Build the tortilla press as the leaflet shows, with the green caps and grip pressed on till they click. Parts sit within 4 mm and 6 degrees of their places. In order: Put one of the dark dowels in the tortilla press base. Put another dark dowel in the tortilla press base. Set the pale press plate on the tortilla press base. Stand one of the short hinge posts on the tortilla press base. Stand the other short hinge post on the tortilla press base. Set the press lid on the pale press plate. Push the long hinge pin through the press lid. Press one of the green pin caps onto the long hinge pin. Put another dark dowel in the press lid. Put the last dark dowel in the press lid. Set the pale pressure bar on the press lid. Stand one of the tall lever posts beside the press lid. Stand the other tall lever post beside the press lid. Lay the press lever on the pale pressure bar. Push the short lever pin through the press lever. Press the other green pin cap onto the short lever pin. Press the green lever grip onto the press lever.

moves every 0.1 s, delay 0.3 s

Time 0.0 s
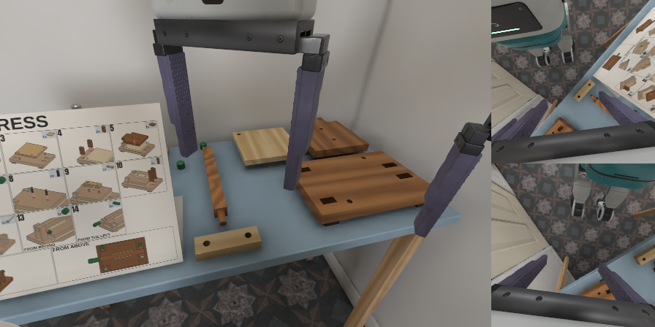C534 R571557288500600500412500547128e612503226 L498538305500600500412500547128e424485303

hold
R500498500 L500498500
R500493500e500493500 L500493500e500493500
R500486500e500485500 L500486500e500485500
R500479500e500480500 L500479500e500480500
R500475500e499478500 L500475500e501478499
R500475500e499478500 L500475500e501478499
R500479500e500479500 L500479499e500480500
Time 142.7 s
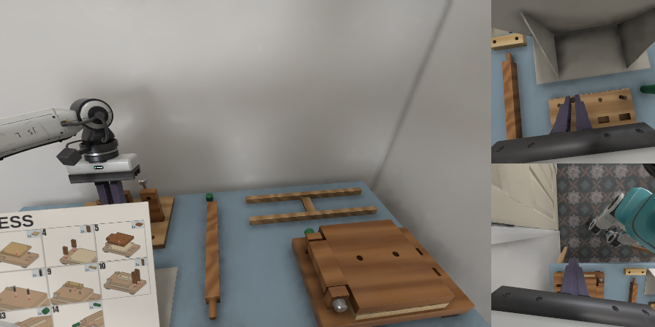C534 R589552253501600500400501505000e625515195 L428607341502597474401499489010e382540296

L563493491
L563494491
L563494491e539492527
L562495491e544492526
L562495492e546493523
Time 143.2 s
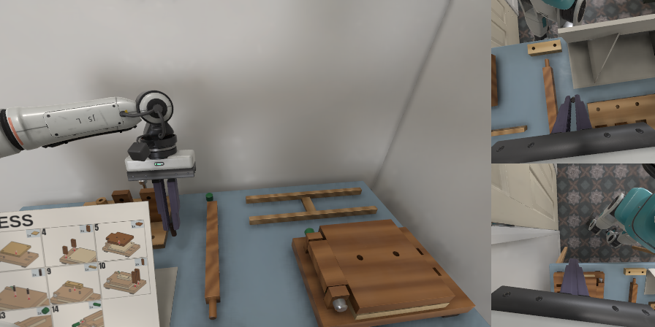C534 R589552253501600500400501505000e625515195 L463602336502597474401499489010e396536311

L563496492501501499500e549495520
L563496492e551495516
L563497491e553495512
L562497491
L562498492
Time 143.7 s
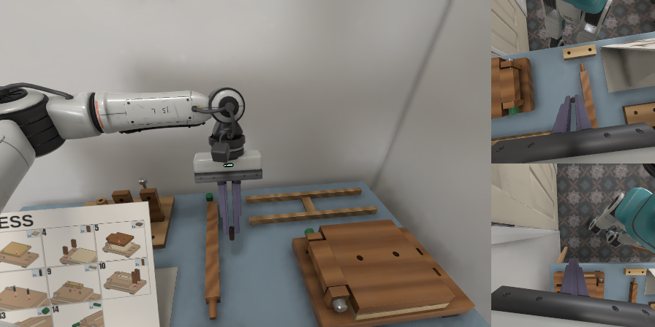C534 R589552253501600500400501505000e625515195 L497599331502597474401499490010e421533325

L563499492
L563500491
L562501492
L562502492
L559505493
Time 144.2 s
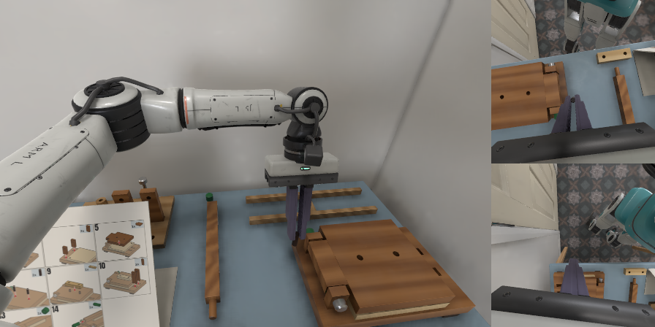C534 R589552253501600500400501505000e625515195 L531598326502597474400499490010e453531328

L545508495
L529508497
L515506500
L506504501
L502502501
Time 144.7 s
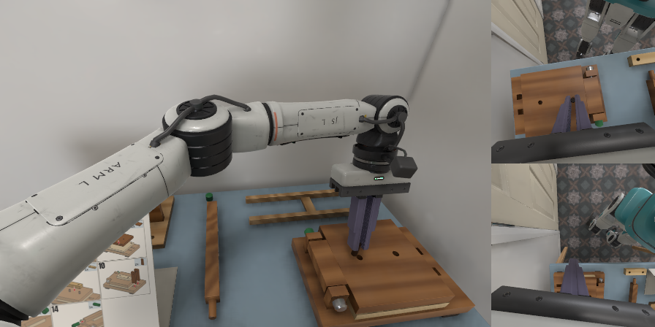C534 R589552253501600500400501505000e625515195 L560600321502597474400499490010e486535317

hold
hold
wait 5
L499500501499500500500
L499501501
L500503500
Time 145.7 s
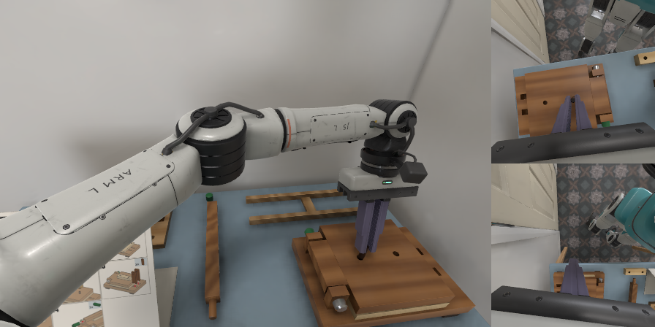C534 R589552253501600500400501505000e625515195 L563602321503597475401500490010e490536314

L500505500
L499507500
L499509500
L499509500
L499509500500500501500
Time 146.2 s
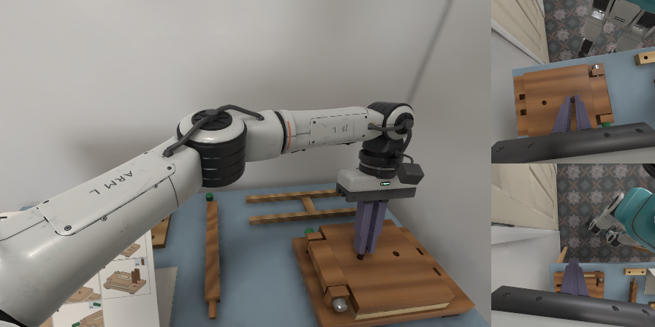C534 R589552253501600500400500505000e625515195 L563603321503596474401500490010e491537314

L499509500
L499510500
L499511500
L499512500501500501500
hold
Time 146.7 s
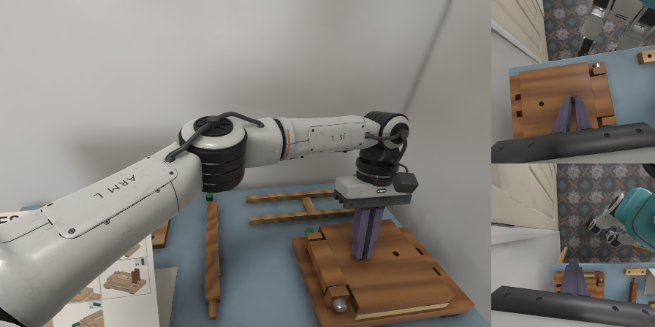C534 R589552253501600500400501505000e625515195 L563607322502596474401500490010e491539315

hold
hold
hold
L499504500
L500500500500500500512
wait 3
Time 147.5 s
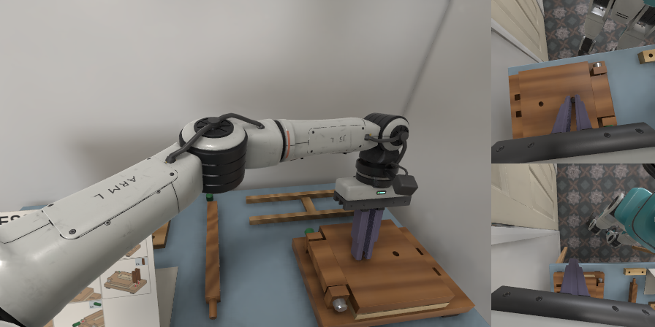C534 R589552253501600500400501505000e625515195 L563608322502597474401500490010e491539315

hold
L500499500
hold
hold
hold
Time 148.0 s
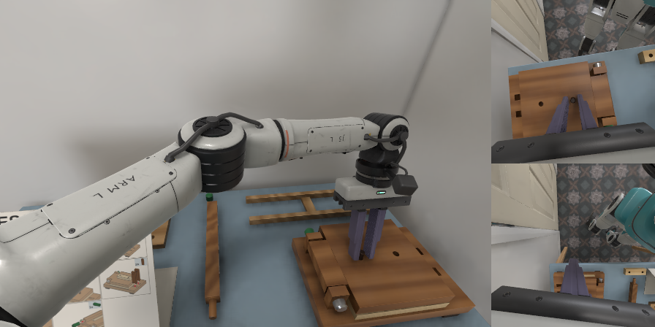C534 R589552253501600500400501505000e625515195 L563608321503597474401500490022e490539315

L500493500
L500487500
L501484500
L501485500
L500490500
